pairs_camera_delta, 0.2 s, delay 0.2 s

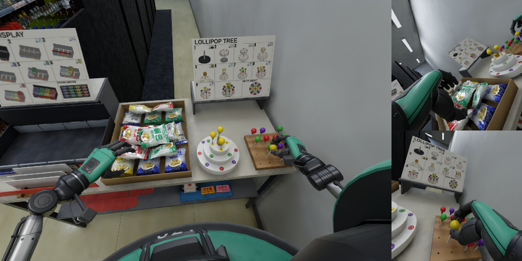R 322 72 659, -27 21 94, 28 -92 29, 19, tips 15 31 124, 24 65 125, 6 65 124, -10 41 58, -21 40 53. L -238 103 547, 26 14 96, -40 92 -2, 64, tips 15 -7 124, 21 -86 125, 4 -86 125, -12 -87 121, -27 -89 109. Base. Camera 676, 0 -63 -77

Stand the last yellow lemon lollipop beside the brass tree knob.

R: position x=-85 y=-37 z=-14 rotation rx=+0.2 ry=-6.0 rz=-7.0 grip=-15 thumb thumb_x=+1 thumb_y=+12 thumb_z=-3 index index_x=-1 index_y=-6 index_z=-2 middle middle_x=+0 middle_y=-6 middle_z=-2 ring ring_x=+0 ring_y=+1 ring_z=-3 little little_x=+0 little_y=+1 little_z=-1 | L: position x=+0 y=+0 z=+0 grip=-1 thumb thumb_x=+1 thumb_y=+0 thumb_z=+0 index index_x=+0 index_y=-1 index_z=+0 middle middle_x=-1 middle_y=+0 middle_z=+0 ring ring_x=+0 ring_y=+0 ring_z=+0 | base forward=+0 left=+0 turn_left=+0.0
